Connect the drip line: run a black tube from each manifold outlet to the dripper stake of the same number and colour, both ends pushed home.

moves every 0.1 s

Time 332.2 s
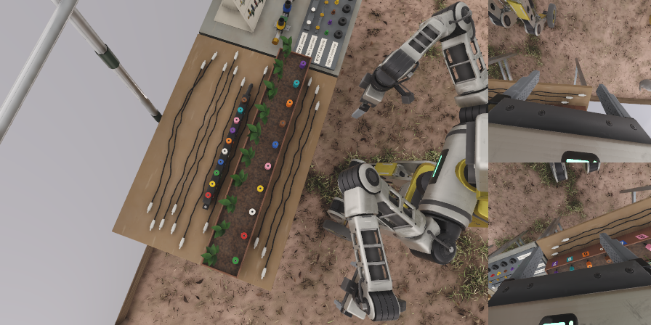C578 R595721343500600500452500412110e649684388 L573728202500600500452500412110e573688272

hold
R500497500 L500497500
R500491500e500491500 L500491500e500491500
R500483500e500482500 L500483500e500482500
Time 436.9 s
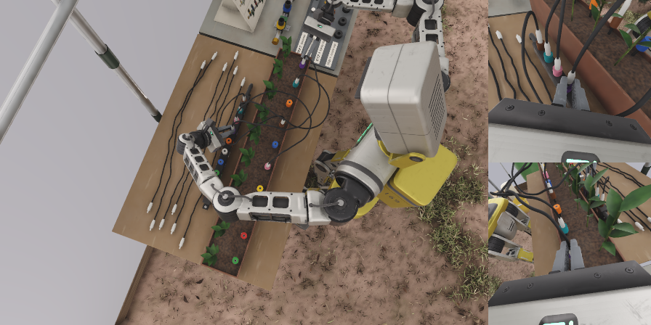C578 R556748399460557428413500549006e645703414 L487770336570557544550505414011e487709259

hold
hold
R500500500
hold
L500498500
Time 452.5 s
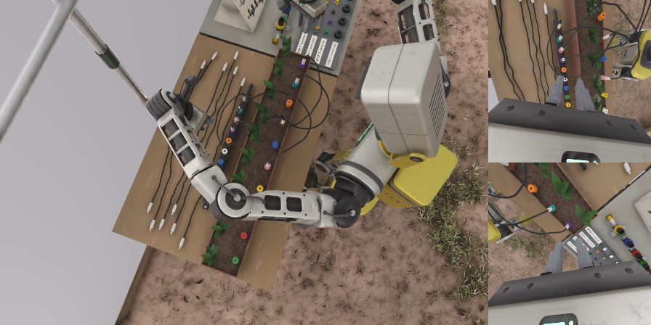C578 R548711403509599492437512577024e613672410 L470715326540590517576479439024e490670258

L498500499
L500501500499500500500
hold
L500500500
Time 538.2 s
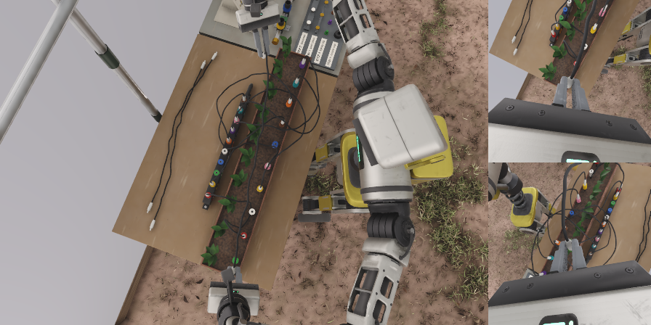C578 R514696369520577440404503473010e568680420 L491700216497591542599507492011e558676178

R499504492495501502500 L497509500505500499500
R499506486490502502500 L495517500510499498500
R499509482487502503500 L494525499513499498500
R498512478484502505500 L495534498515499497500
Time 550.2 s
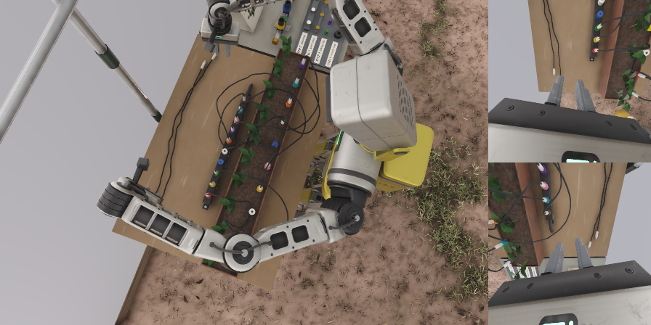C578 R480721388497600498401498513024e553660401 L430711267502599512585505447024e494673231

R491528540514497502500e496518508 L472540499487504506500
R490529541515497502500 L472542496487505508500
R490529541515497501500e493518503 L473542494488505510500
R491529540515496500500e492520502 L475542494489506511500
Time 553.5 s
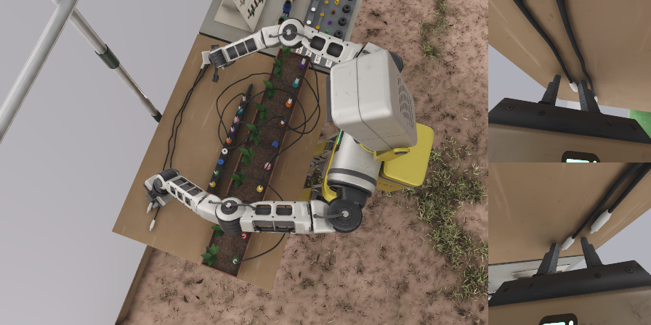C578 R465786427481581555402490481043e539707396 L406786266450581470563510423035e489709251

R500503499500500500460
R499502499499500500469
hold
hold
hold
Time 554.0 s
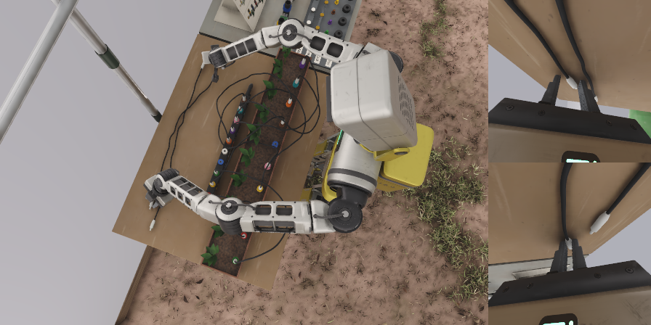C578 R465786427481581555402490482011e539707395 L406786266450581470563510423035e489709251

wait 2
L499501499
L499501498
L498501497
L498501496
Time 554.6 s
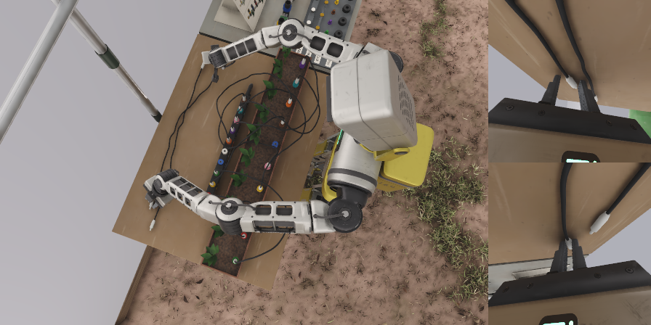C578 R465786427481581555402490482011e539707395 L406786266450582470563510423035e489709251

hold
hold
hold
L499501499500500501465
hold
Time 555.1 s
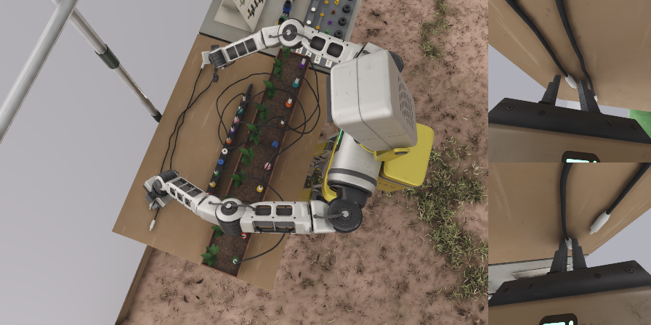C578 R465786427481581555402490482011e539707395 L406786265450581470563511423030e489709250

hold
hold
hold
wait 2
R500502500 L500501501
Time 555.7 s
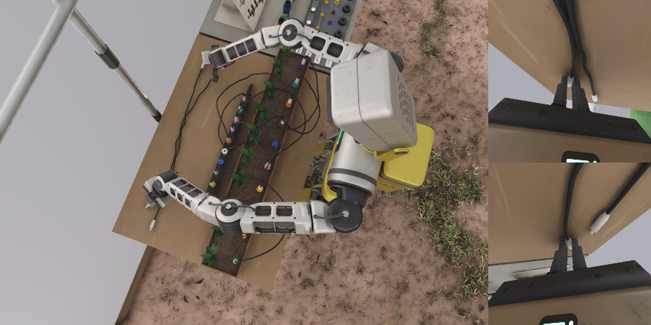C578 R465786427481581555402490482011e539707395 L405786265450581470563511423011e489709250

R500498500 L500498501
R501492500 L501491501501500499500
R503481498498502500500 L503480501503500498500
R506471496496505500500 L506470503505499495500
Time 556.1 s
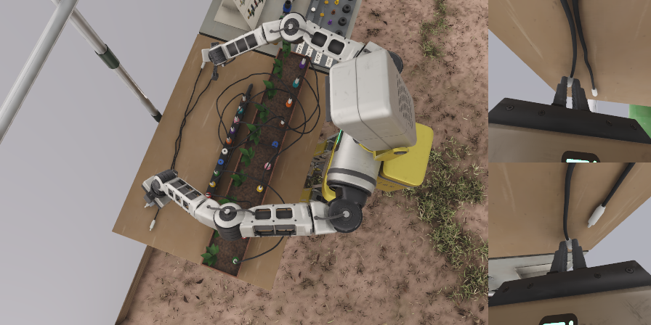C578 R466780426482582554402489484011e540703398 L406780265452583473564512424011e489705247

R509463492493507500500 L510462504507498493500
R512457490490510500500 L514456506509497491500
R514453488489511500500 L516453506511497489500
R515452487488512499500 L517452507512497488500
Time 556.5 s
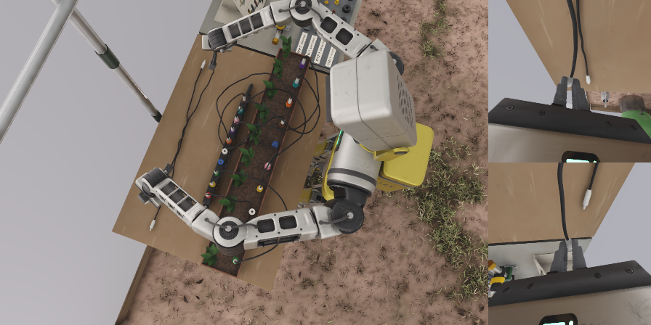C578 R471761421489590543401488500011e545690405 L412760268465592484568513428011e489694238

R515452487488512499500 L517452507513497488500
R515452487488512499500 L517451507513497488500
R517454486489511500500 L520453505512498488500
R519456485489510501500 L523455503511500489500e507481486
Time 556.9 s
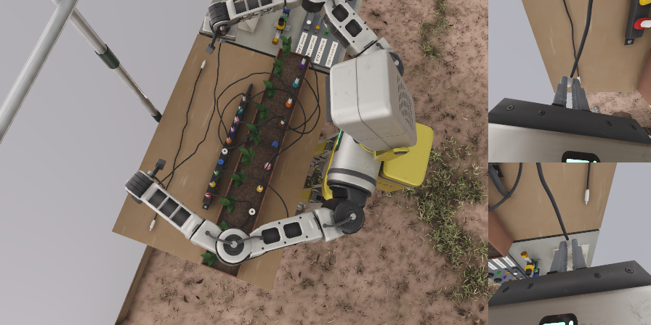C578 R479740415495596528402489519011e551680409 L421739271483598501573514433011e491685232

R523458484490508501500 L528459501511502490500e509483480
R528461483491505502500 L533461499511504491500e512487474
R531463482492503503500 L536464497511505492500e514490471
R532464481492503504500 L537465497511505493500
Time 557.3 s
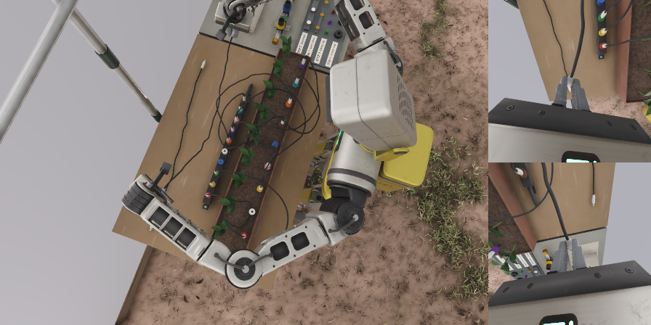C578 R491723407492598516405488528011e563672416 L436722270496598518571516431011e496679221

R532465480492503504500 L538465497511506493500
R532465480493502504500e531489510 L538465496511506493500
R530467482493502503500e528490507 L536468496510506493500
R528470483493502503500 L533471496509506494500
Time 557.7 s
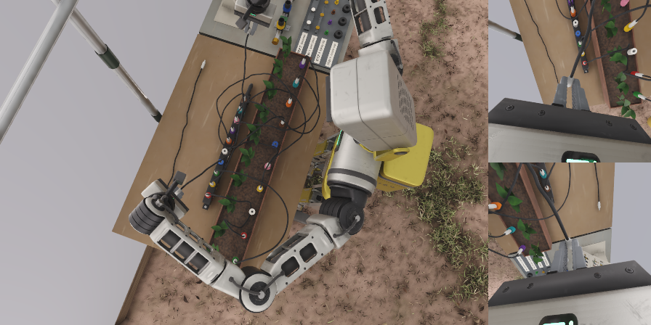C578 R505708399486599506407485532011e577667420 L452707268507594534566521428011e503677210

R522476486495502502500 L526476498507505495500
R515483491496501501500 L518484499505503496500
R508491495 L510491499
R503497498499500501500 L503497499501500499500
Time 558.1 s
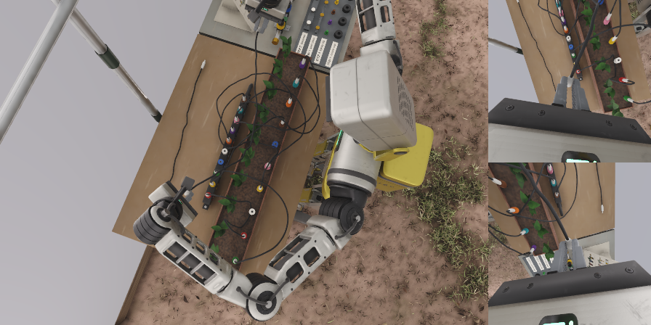C578 R511701395484599501407485534011e583666422 L459701267513591539564523426011e506677206

hold
hold
hold
hold
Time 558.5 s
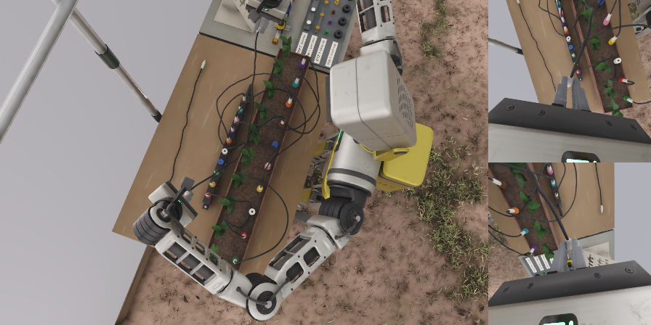C578 R511701395484599501407484534011e584667422 L459701267513591539564523427011e506677206

hold
hold
B498500492
B493500477
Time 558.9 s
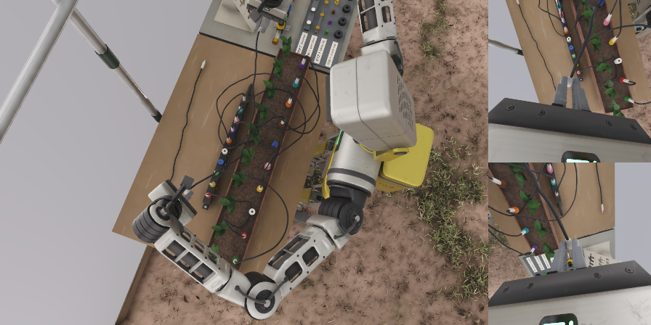C578 R512701396484599501408484535011e585666422 L459701268513591539563523426011e505677206

R501500501500501500500 L501500502 B488500460
L502499502 B485501447
R502499501 B483501439
L500500500 B482501436
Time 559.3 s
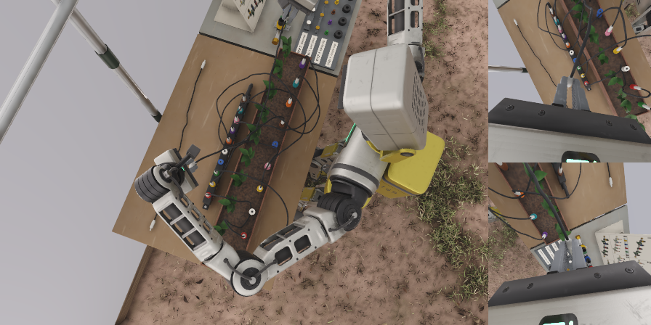C578 R537701406484599504416484552011e609667419 L462701290520591536549523416011e498677218

R501500500 B483501438
B485501446
B488501459
R498500499 B493500476
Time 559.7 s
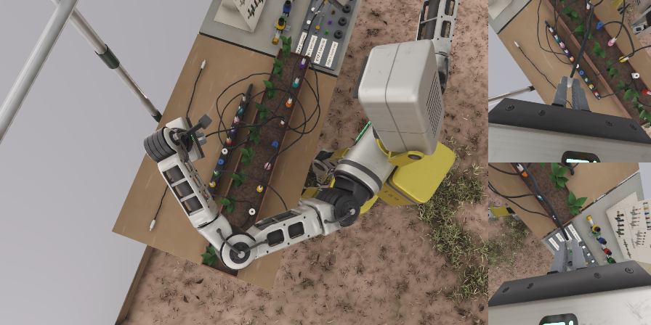C578 R560701411485599506424484564010e636667412 L468701307525591533536523409011e492677232

L499500499 B498500492
R497500500 L498500499
hold
L500500499
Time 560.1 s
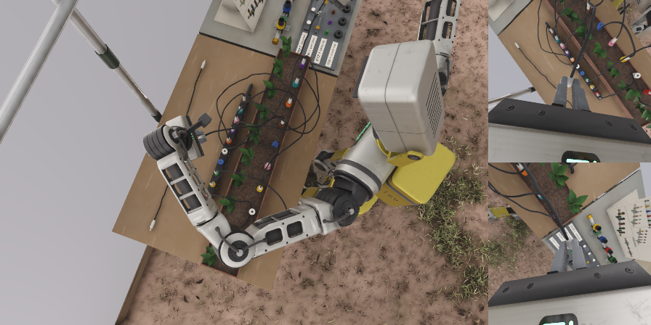C578 R559701411485599507425485564010e637666411 L468701307525591533536523409011e492677233

hold
R501500500
hold
R500500500
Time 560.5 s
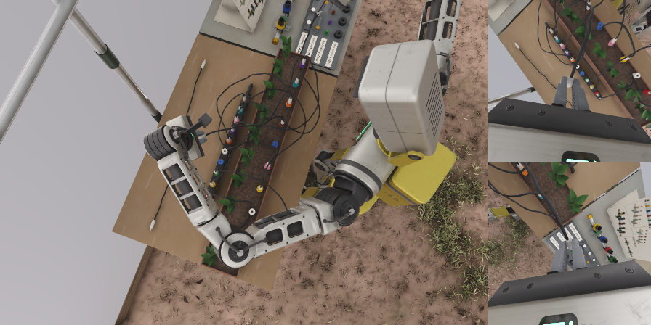C578 R560701411485599507425484564010e637666411 L468701307525591533536523409011e492677233

hold
hold
hold
R498501492499500501500 L502506500500501498500
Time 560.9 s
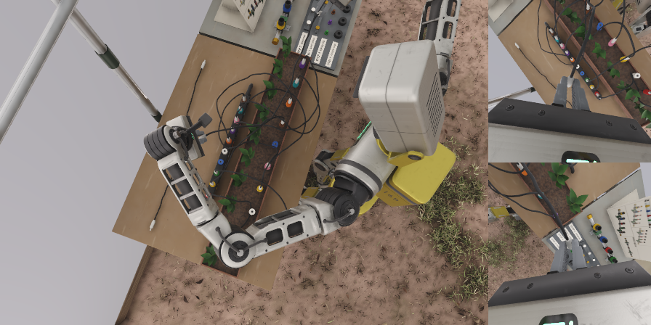C578 R560701410485599506425484564010e637666411 L468701307526591533536523409011e492677233

R495503482498499503500 L505513500499502495500
R490506470497498505500 L509524499499503491500
R487508460496498507500 L511533499499504488500
R485509453495498508500 L511541499499503485500
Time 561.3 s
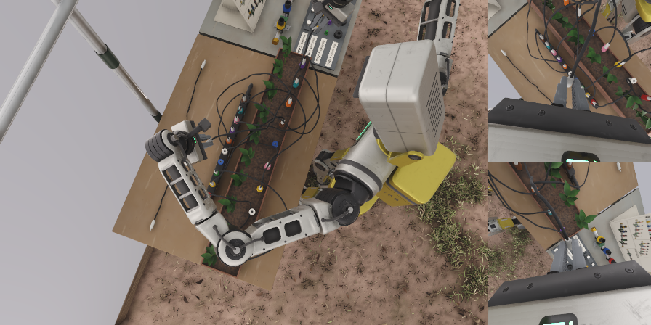C578 R555704396477597502425481563010e636667412 L472713307541586530534516407011e491682233

R484509450494498509500e492497499 L510546500499503484500
R484510449493498508500e490496499 L507548500500502484500
R484510450492498508500e486498499 L503549500501501484500
R484512450489498507500e484501500 L501550499501501483500
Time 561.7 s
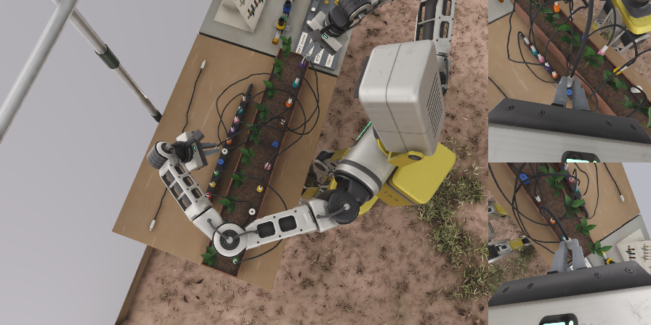C578 R548709373465593490425479563010e632666411 L475735307562573528534507406011e489691236

R484512450487498507500 L501549500500501484500
R484512451487498506500 L501546500500500487500
R484512451487498506500 L501543500500500489500
R484512451487497507500 L500535499501500493500e499517516
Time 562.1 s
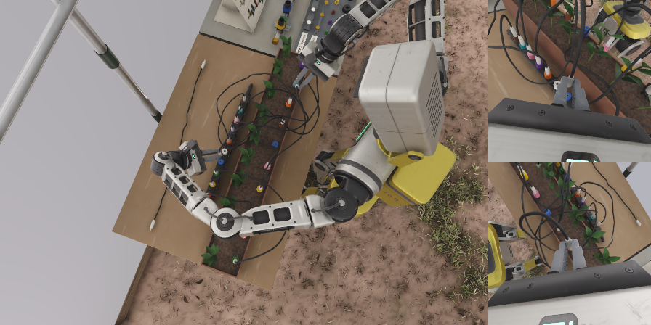C578 R541714351457586472425484564010e622667411 L475754307576559528534500406011e487702245

R484512451487497507500 L500527500500500497500
R484513451487498507500e471504495 L500517500
R483514452486498507500e469505493 L500510500500500500500
R483518457486498506500e469512494 L500505500
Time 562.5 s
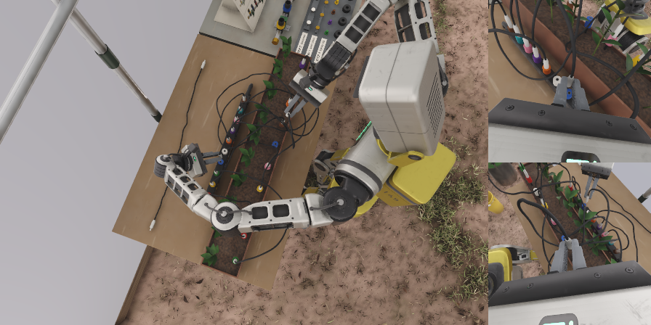C578 R533720329451574453424490564010e609670409 L475761307576558528535500406011e487706249

R482524463486499505500 L500502500
R483533473487499504500 L500501500
R485540483488499503500 L500500500
R488540492491500502500
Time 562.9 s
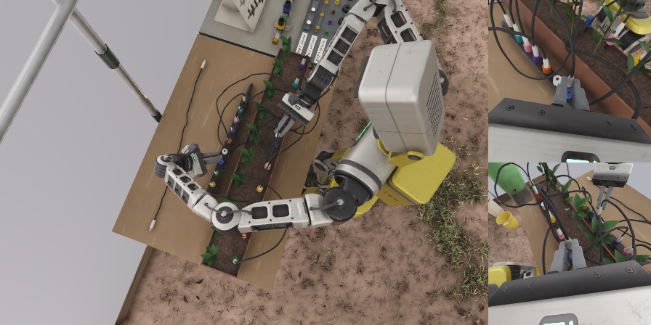C578 R527735319449561440423499564011e597683408 L475762307576558528535500406011e487706249

R493535496495500501500
R497524499
R499515501e498510499
R499508501e500504501
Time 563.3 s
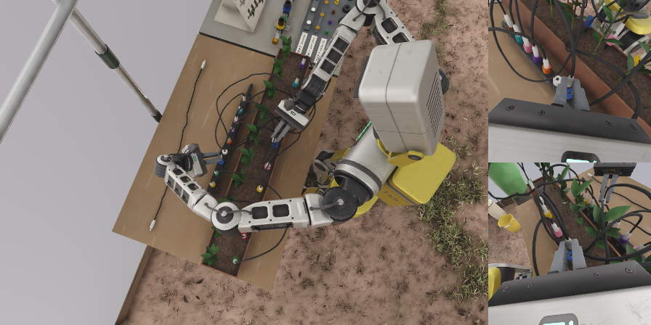C578 R525745318448559438423500564011e595693408 L475762307576558528535500406011e487706249

R499504500e500502501
R500501500e500501500
Re500499500
hold
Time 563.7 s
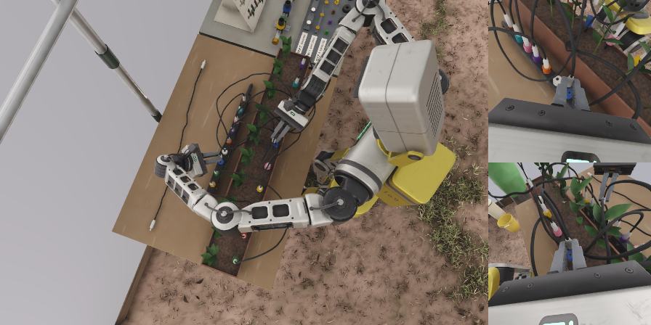C578 R525745318448559438423500564011e595694408 L475762307576558528535500406011e487706249

hold
hold
R503508500499500501500 L499507496501500500500
R506514499 L499514492502500499500
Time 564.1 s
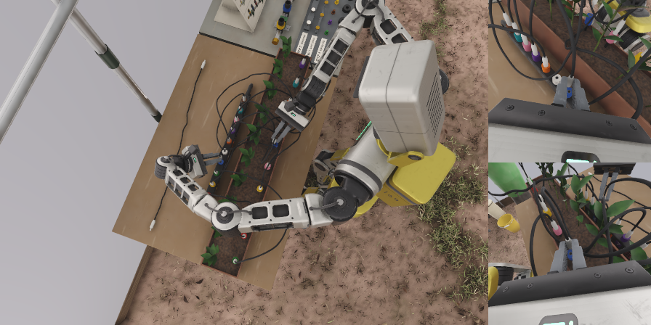C578 R526748318448558438423500564011e595695408 L475764305576558529535501406011e487707248

R506514499 L499515493502500499500
R504511500 L500511497
R502510500 L500510499
R500511500 L500511500
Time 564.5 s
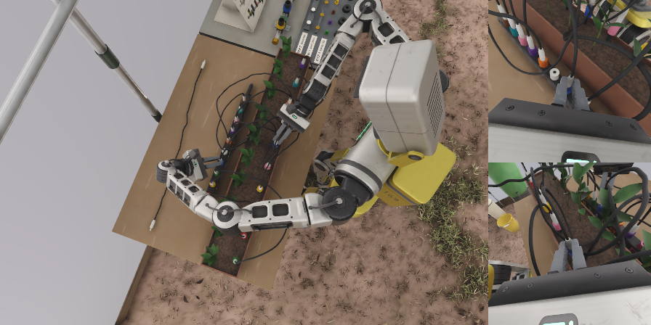C578 R528752318447557437423499564010e597702409 L475768304577557530534502406011e487710249

R500517501501500499500 L500517500499500502500
R500524501503500496500e494507496 L499523500498500504500
R500524501504501495500e493505496 L499523499498500505500
R500522501 L499524499497500505500
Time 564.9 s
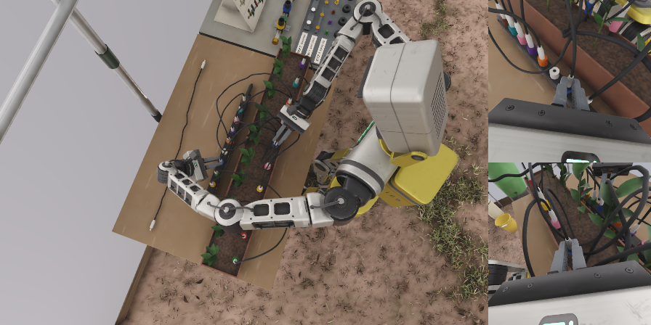C578 R528754318446556438423497564010e597704409 L475770304576557530534504406011e488711251

R500523501 L499524500
R500523501504500493500
hold
R500521501 L500519500
